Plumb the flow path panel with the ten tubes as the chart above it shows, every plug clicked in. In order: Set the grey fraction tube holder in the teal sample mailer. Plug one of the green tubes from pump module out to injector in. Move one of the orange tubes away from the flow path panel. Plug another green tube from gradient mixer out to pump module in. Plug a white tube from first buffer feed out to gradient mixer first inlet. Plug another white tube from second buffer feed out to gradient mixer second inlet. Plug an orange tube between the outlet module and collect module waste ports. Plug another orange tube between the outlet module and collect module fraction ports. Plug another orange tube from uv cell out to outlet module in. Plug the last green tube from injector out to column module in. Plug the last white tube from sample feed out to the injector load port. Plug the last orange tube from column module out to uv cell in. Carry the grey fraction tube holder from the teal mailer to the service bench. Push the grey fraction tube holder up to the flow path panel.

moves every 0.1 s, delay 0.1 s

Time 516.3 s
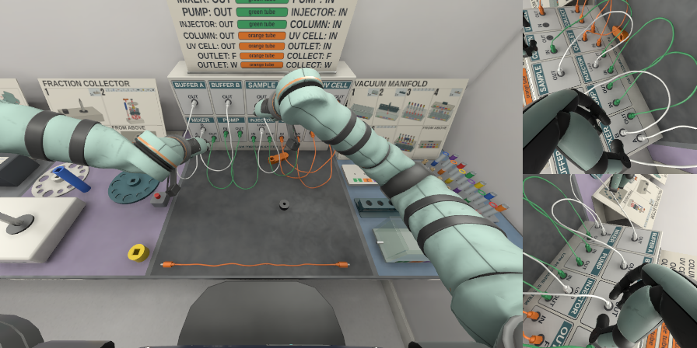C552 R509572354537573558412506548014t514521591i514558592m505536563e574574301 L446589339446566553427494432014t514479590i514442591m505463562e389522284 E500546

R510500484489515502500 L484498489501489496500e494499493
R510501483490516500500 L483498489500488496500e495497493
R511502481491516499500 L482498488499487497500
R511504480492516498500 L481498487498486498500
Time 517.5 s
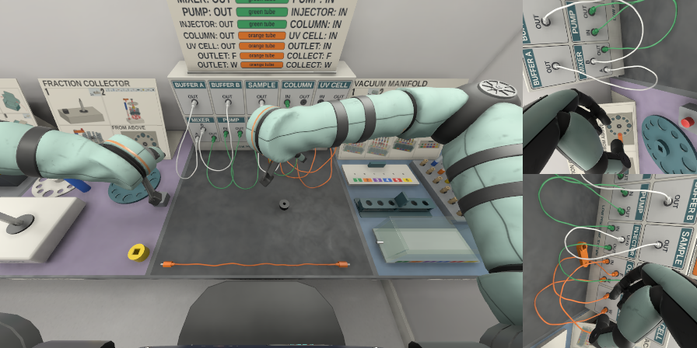C552 R525584326570570509471516594014t514521591i514558592m505536563e574533305 L418590322430571507478488403014t514479590i514442591m505463562e382519274 E500546

R514511476503518498500 L479500487498487501500
R513509477503517500500 L482498489499488501500
R512508480502515501500 L485498490499489501500
R510506484500512501500 L489499492499492500500
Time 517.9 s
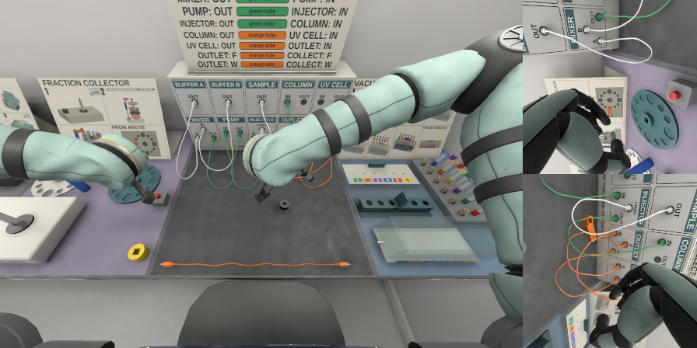C552 R531588316571570495495512599014t514521591i514558592m505536563e568521303 L410590317429570494495486401014t514479590i514442591m505463562e380519270 E500546

R507503489499508501500 L493499494500495500500
R504500493499505501500
L500498498
R501499499
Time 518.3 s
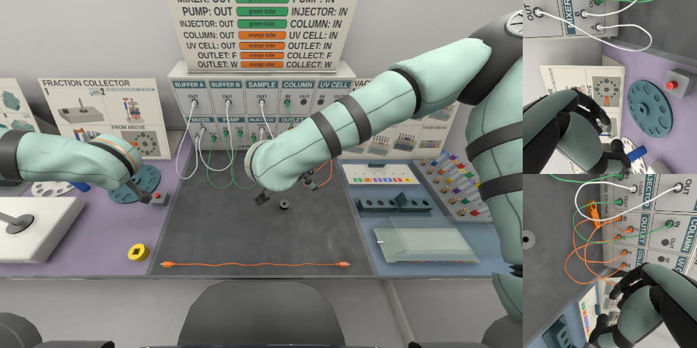C552 R532589314570570490501513599014t514521591i514558592m505536563e566519302 L408590316429570492498486401014t514479590i514442591m505463562e379519269 E500546

hold
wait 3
R501499499 L503498499
hold
hold
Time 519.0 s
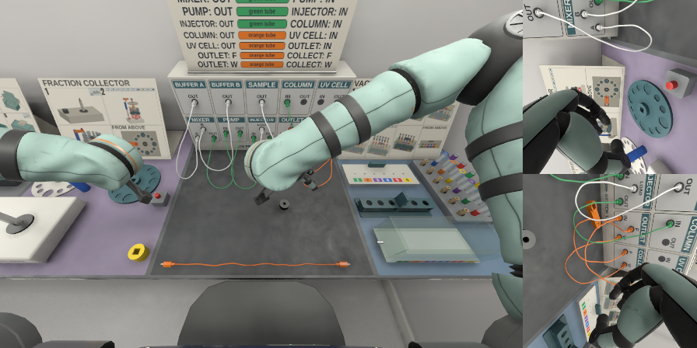C552 R532589314570570490501513599014t514521591i514558592m505536563e566519302 L409590316429570492498486401014t514479590i514442591m505463562e379519269 E500546

R502499499
hold
R501499499
B494496500
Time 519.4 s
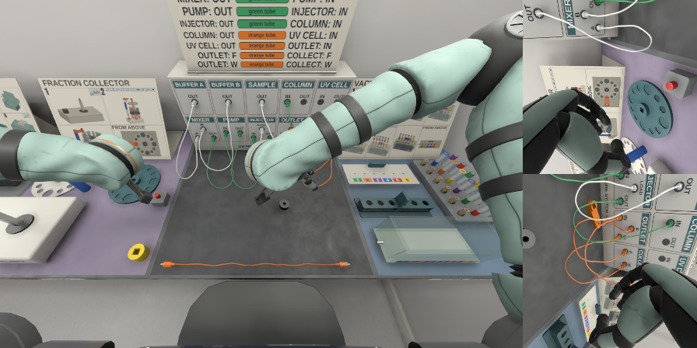C552 R532589314570570490501513599014t514521591i514558592m505536563e567519302 L409590316429570492498486401014t514479590i514442591m505463562e379519269 E500546

B483489500
R503498496500500500500 B471482500
B461476501
B455471501
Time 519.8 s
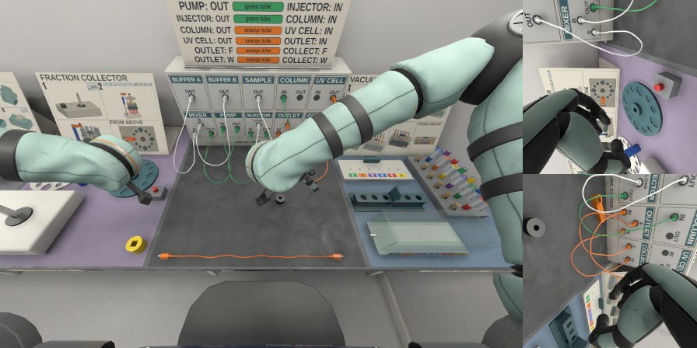C552 R533589313570570489501514599014t514521591i514558592m505536563e566518303 L409589315429570492498486401014t514479590i514442591m505463562e379519270 E500546

B451469501
B452470500
B456473500
R498500503 B464477500
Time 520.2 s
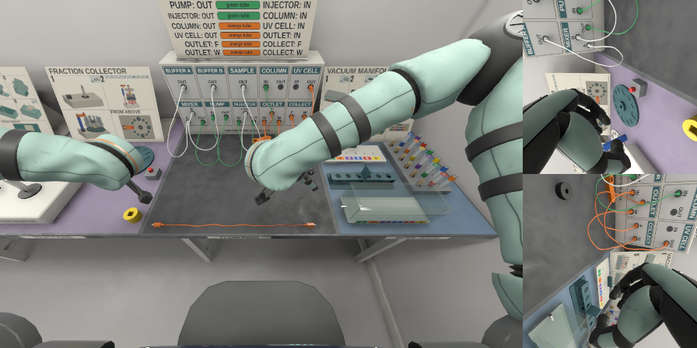C552 R531589315570570490501514599014t514521591i514558592m505536563e564519306 L408589317429570492498487401014t514479590i514442591m505463562e377519273 E500546

B475484501
B487492501
hold
hold
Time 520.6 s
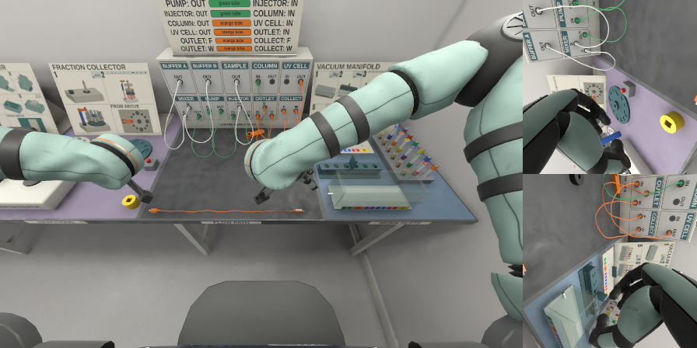C552 R531589315570570490501513599014t514521591i514558592m505536563e565520304 L408589317429570492498487401014t514479590i514442591m505463562e378520271 E500546

hold
hold
hold
L503496496
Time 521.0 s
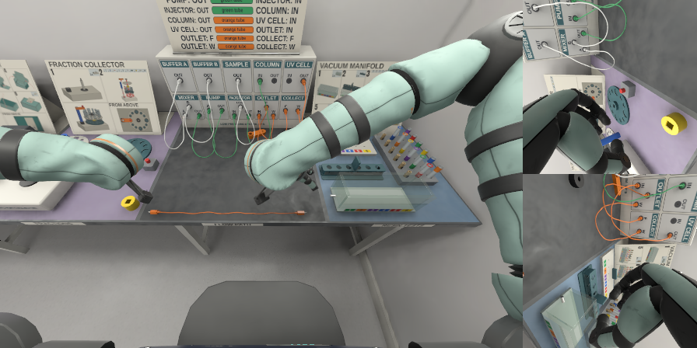C552 R532589314571570489501514599014t514521591i514558592m505536563e567519302 L409590316429570492498486401014t514479590i514442591m505463562e379519269 E500546

hold
hold
R500500500 L500500500
R501505497 L501504497
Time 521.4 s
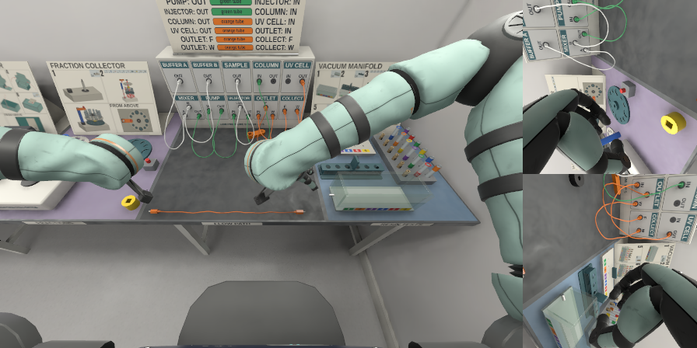C552 R532589314570570489501514599014t514521591i514558592m505536563e566519302 L409590317429570492498486401014t514479590i514442591m505463562e379519269 E500546

R502512494 L502511494
R503524490 L502523489
R503536488 L502535486
R502545488e489537510 L502544486
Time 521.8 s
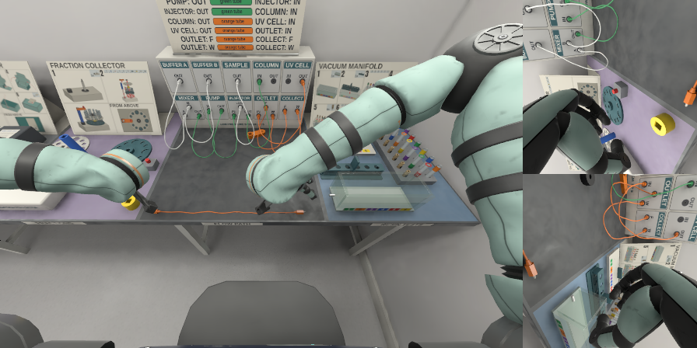C552 R532603310571570489501514599014t514521591i514558592m505536563e563525305 L409603312429570492498486401014t514479590i514442591m505463562e380524274 E500546

R502548490e491543509 L502548489
R503546499e496544506 L502545499
R502539508e502542503 L502538507501500500500
R502527509e506532501 L502526508
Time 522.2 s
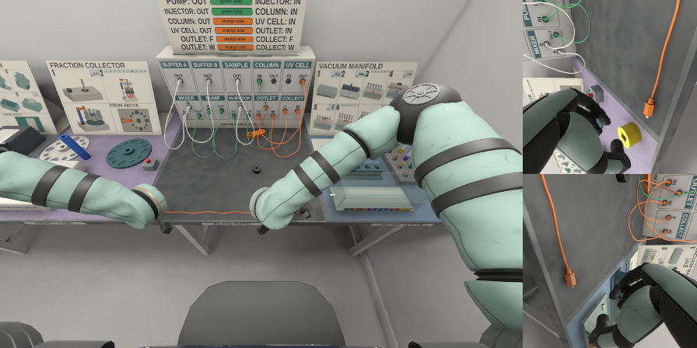C552 R533620310571570489502514599014t514521591i514558592m505536563e561543308 L409620312429570492499487401014t514479590i514442591m505463562e385536284 E500546

R502515507501500500500e506521500 L502515506
R501506503e503511500 L501506503
hold
hold
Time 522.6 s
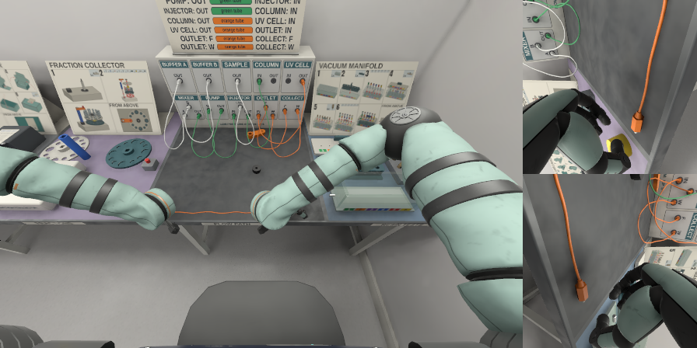C552 R533625312571570489502513599014t514521591i514558592m505536563e562549308 L409625314429570492498487401014t514479590i514442591m505463562e386539286 E500546

hold
R500503499500500501500 L501502499
R499507499 L501506499500499500500
R497512500 L500512500
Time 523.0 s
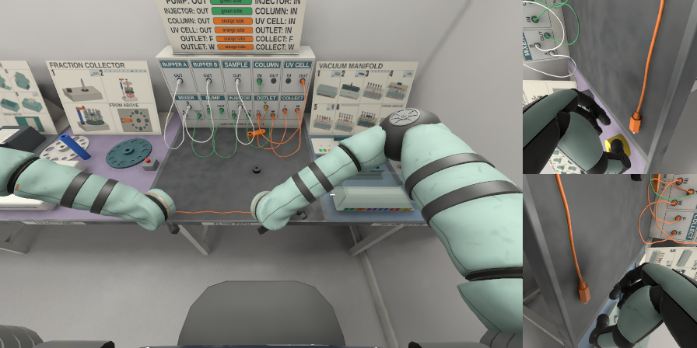C552 R532627312570570489502513599014t514521591i514558592m505536563e562550308 L409627314429570492499487401014t514479590i514442591m505463562e387540287 E500546

R497516500500499501500 L499515500
R498515499 L500513499
R500511498 L501510499
R501507499 L501507499
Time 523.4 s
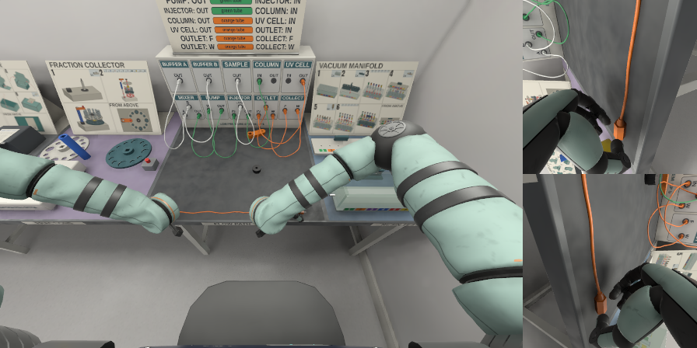C552 R531634312570571490501513599014t514521591i514558592m505536563e561556307 L409634314429570491499487401014t514479590i514442591m505463562e388545288 E500546

R501505499 L501504499
L501501499
hold
hold
Rt501502500i501495500 Lt500495500i500505500
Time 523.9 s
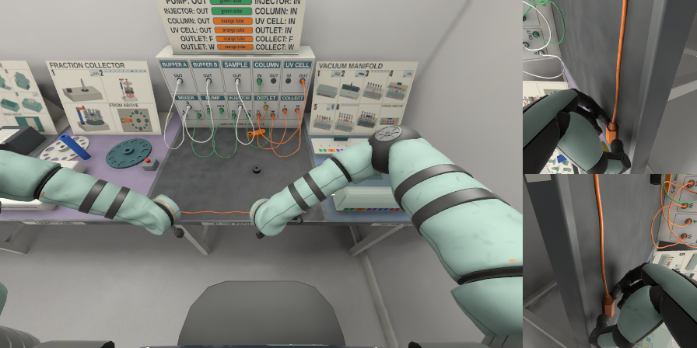C552 R531635313570571490501513599014t514521591i514558591m505536563e561558307 L409635314429570491499487401014t514479590i514442591m505463562e388546289 E500546

hold
hold
Rt500503500i500496501 Li500505500
Rt500503500i500496501
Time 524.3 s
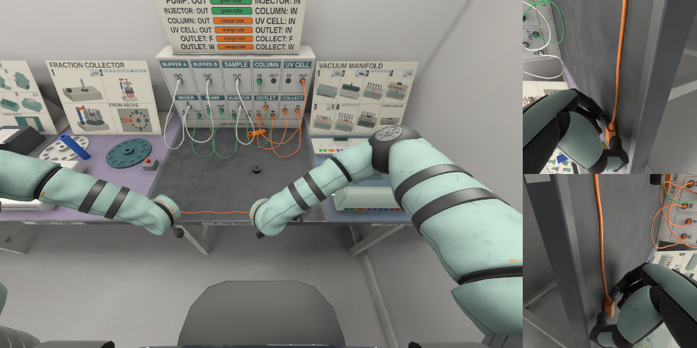C552 R531635313570571490501513599008t515524591i515552592m505536563e561558307 L409635314429570491499487401006t514474590i515448592m505463562e388546289 E500546

Rt500503500i500495500 Lt500499500i500505500
Rt500503500i501495500 Lt500498500i500501500
Rt500503500 Lt500500499i500501499
Rt500501499i500498499m500500499 Lt501498498i501504498m500500498
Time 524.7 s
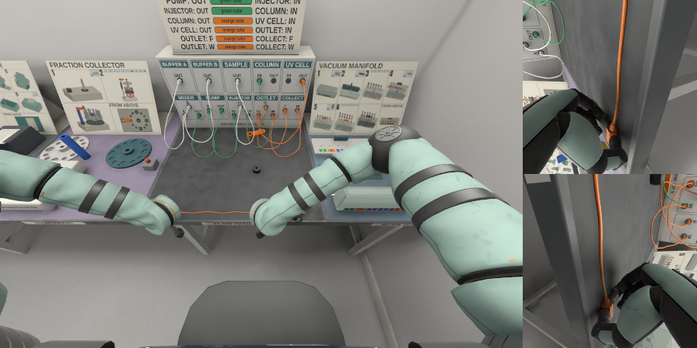C552 R531635313570571490501513599004t515526591i515550592m505536563e561557307 L409635314429570491499487401005t514474590i515449592m505463562e388546289 E500546

Rt500504497i501495497m500500497 Lt501495498i501506497m500500497
Rt501506496i502493496 Lt500498499i500503499
Rm500500497 Lt500497499m500500497
Rt501508497i501493497m500500497
